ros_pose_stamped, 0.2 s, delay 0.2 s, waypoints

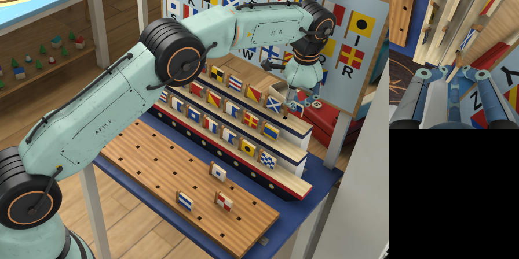R 618 -202 973, 7 0 -100, 100 0 7, 3, tips 0 -13 146, 6 6 143, -6 6 144. Base. Camera -236 -592 1733, 55 47 -69, 67 -74 2
pose: {position: {x: 0.6182, y: -0.2023, z: 0.9731}, orientation: {x: 0.708, y: 0.705, z: 0.024, w: 0.022}}
gripper: {position: 0.0032}
thumb: {thumb_x: 0.0000, thumb_y: -0.0127, thumb_z: 0.1459}
index: {index_x: 0.0057, index_y: 0.0058, index_z: 0.1428}
middle: {middle_x: -0.0055, middle_y: 0.0058, middle_z: 0.1435}
base: {forward: 0.0000, left: 0.0000, turn_left: 0.000}

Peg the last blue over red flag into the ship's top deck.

pose: {position: {x: 0.6178, y: -0.2033, z: 0.9629}, orientation: {x: 0.708, y: 0.705, z: 0.024, w: 0.018}}
gripper: {position: 0.0000}
thumb: {thumb_x: 0.0000, thumb_y: 0.0036, thumb_z: 0.1377}
index: {index_x: -0.0077, index_y: -0.0045, index_z: 0.1333}
middle: {middle_x: 0.0084, middle_y: -0.0055, middle_z: 0.1329}
base: {forward: 0.0001, left: 0.0001, turn_left: 0.000}
